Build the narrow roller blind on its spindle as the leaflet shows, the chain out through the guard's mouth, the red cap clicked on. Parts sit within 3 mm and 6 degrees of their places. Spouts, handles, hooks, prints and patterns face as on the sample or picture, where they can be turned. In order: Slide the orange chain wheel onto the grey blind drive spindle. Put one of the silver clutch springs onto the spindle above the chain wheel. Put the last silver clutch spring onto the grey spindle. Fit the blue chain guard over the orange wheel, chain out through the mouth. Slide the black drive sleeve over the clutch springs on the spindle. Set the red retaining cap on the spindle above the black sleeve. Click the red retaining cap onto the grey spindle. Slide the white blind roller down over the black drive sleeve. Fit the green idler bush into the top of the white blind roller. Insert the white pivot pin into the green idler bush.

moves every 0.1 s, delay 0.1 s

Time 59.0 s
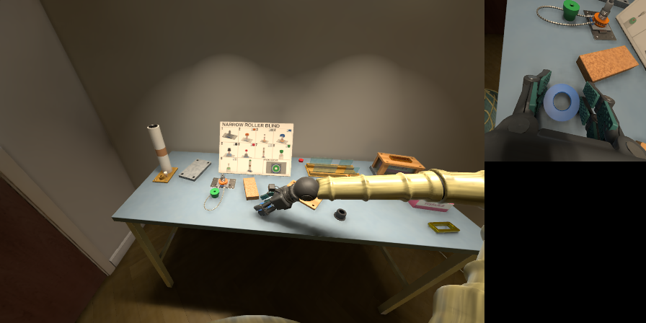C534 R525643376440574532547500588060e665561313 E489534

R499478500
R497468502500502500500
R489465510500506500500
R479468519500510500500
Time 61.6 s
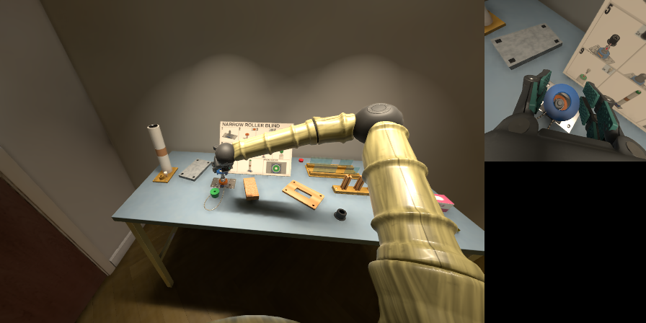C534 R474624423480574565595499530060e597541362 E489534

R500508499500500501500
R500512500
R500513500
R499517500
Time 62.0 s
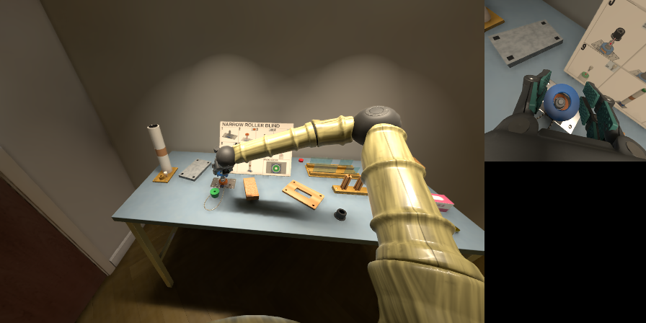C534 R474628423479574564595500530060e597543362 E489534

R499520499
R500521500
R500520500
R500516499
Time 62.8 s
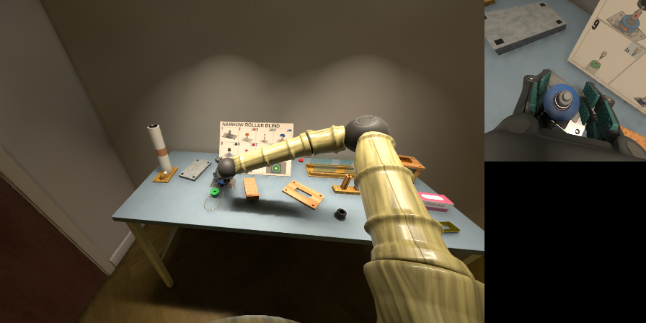C534 R474641423479573565595500531060e596551365 E489534

hold
R499501499500500500513
hold
hold
hold
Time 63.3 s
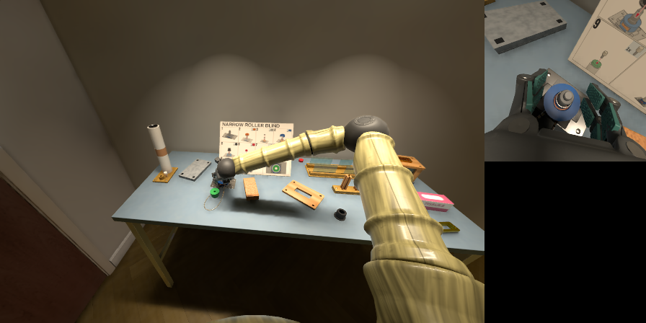C534 R474641422479574564595500531074e595551365 E489534

R500499500
hold
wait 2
R500495499
R501489497499501500500
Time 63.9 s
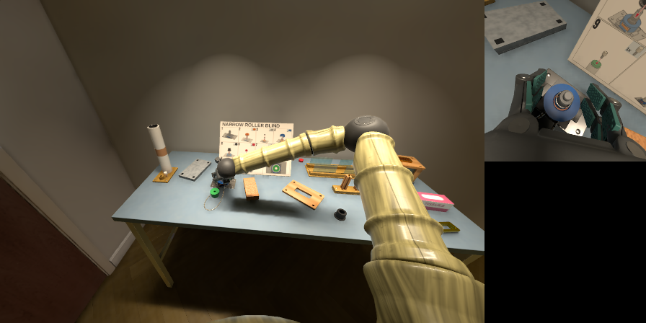C534 R474641422479574564595500531073e596551365 E489534

R502478495498502500500e504490496
R504469493498503500500
R512464489498506501500
R523465485497508501500
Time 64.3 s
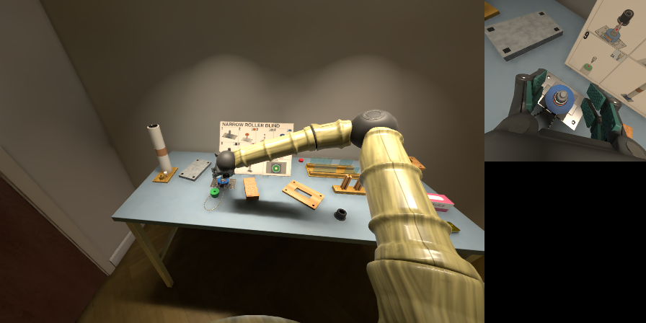C534 R476630420481575563596501527073e598546363 E489534

R535472482497510500500
R544480481497511500500
R547486480496511500500
R548487480496511500500
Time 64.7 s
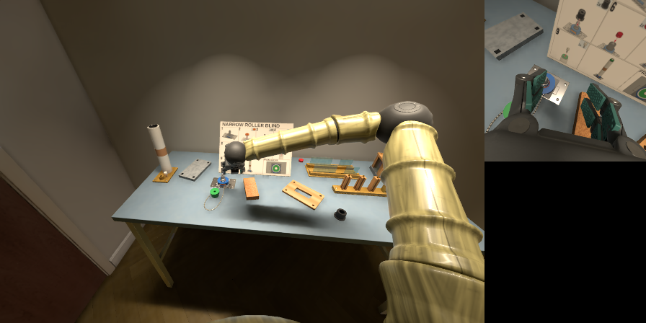C534 R492619412490578562599503512073e609539356 E489534

R547487481496511500500
R547488481496511500500e537499476
R548489480496512500500e537502475
R549490480497512500500
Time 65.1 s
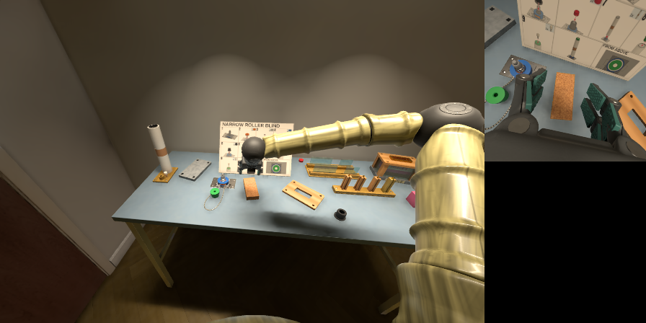C534 R513613404499581559600504495073e626537346 E489534

R548493480497511500500
R548495479496511500500
R548497480496512499500
R549499480497512499488
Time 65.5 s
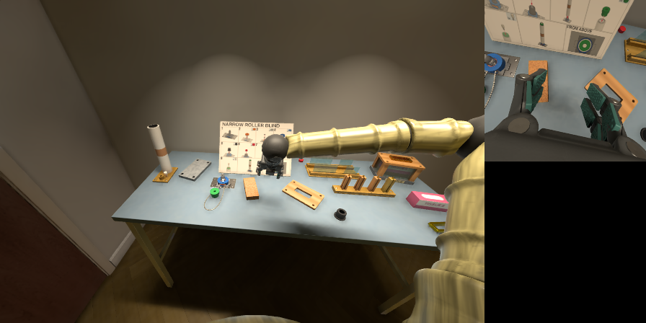C534 R535610395508583554598505479073e642539333 E489534

R549502480498512499500
R549504479499513499500e532520469
R549507479500513498500
R549509480500512498500
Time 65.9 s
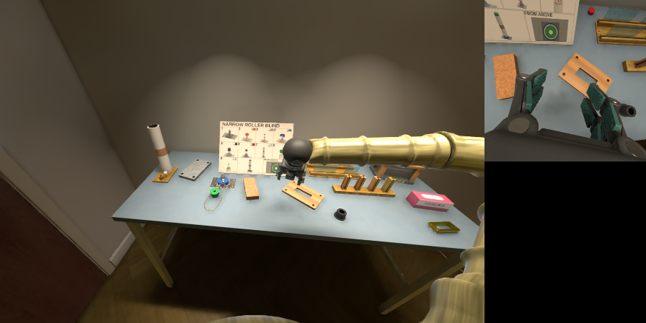C534 R553610387517584551593504463073e657545319 E489534

R549511480500512498500
R548513480500512498500
R548515480500512498500
R547515480500512498500
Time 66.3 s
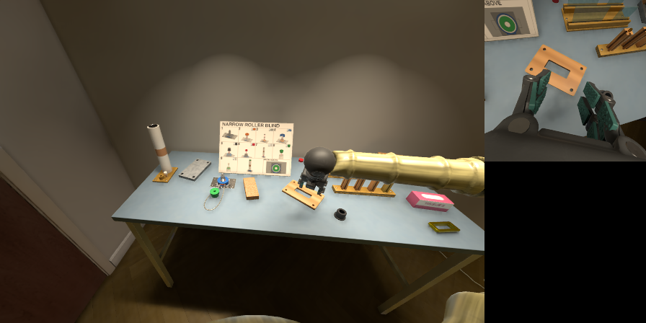C534 R577616377528584547584502446061e670557304 E489534

R547515480500512498500
R547515481500512498500
R544518483500512498500
R540521486500511498500
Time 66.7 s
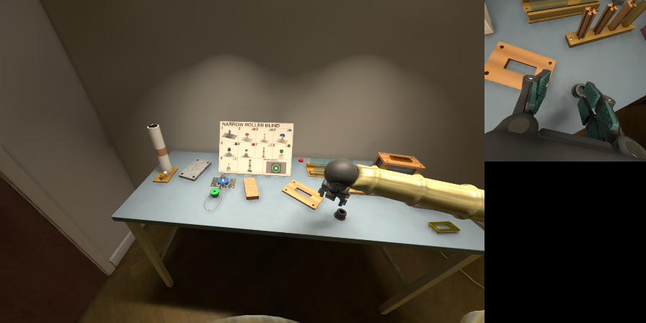C534 R598622369537583541574501432061e679572286 E489534

R530522493500507499500
R518521500
R509516502
R504510502
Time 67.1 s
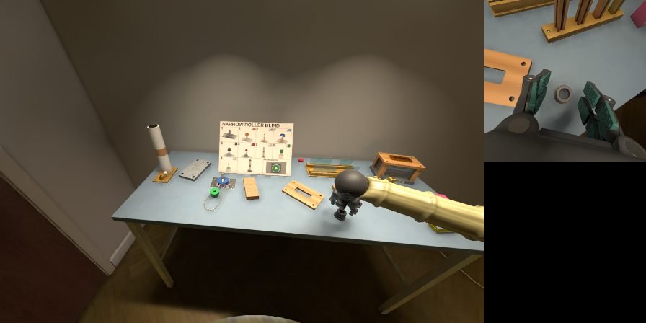C534 R609631367541583538568501426061e682582274 E489534

R502506501
hold
R500500500
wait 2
R500503501
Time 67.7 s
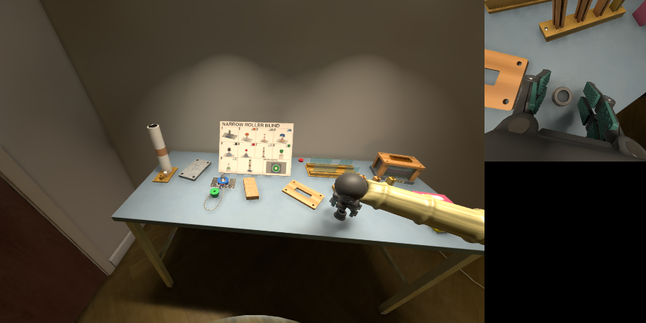C534 R610634367541583538568500426061e683583273 E489534

R502508501500500499500
R503512502
R504514502
R504512501
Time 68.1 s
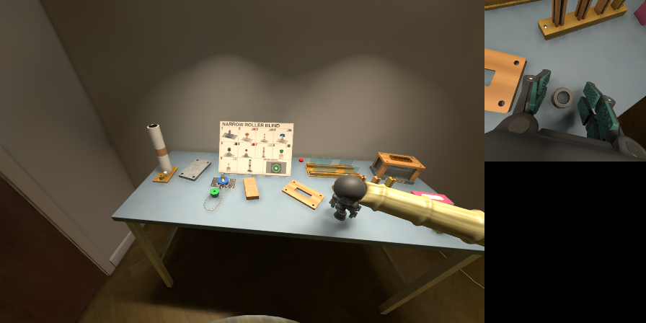C534 R611637368542582538568500426061e683583273 E489534

R502508500
R500504500
hold
R500500500
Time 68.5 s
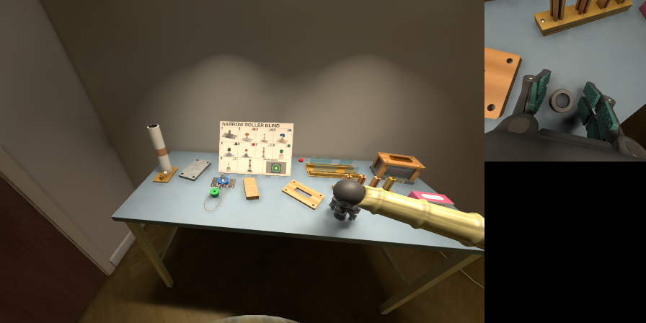C534 R612641369542582538568500426061e683584272 E489534

R500500500500500500469
hold
R499499500
hold
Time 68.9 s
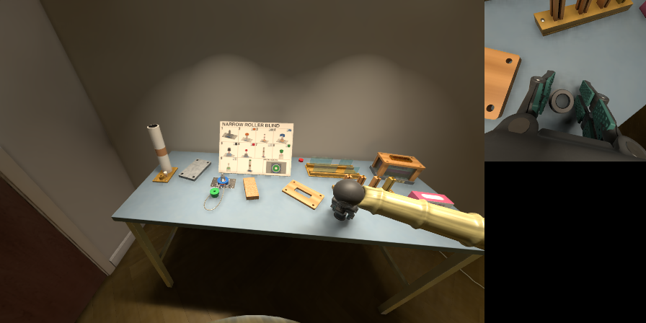C534 R612641369542582538568500426037e683584272 E489534

hold
hold
R499495500501499500490
R499488500
R499478500
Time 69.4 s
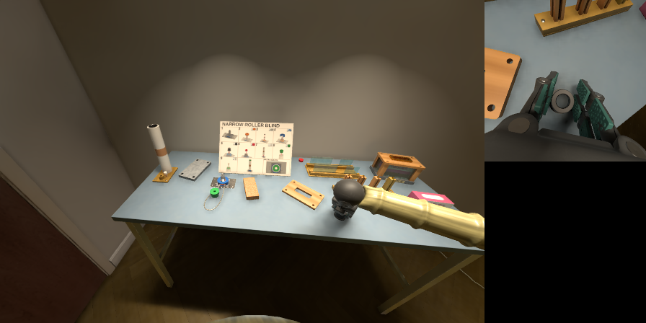C534 R612640369542582539568500427037e683584272 E489534

R496469501
R486463505499498499500
R475463510499496499500
R464471515500494500500
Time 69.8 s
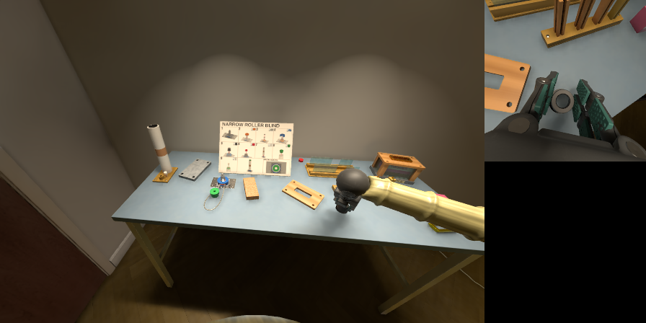C534 R611630369541582539569500427037e682582275 E489534

R456480518500493500500
R453485519500493500500
R452487519500492500500e478465545
R452487518500492501500
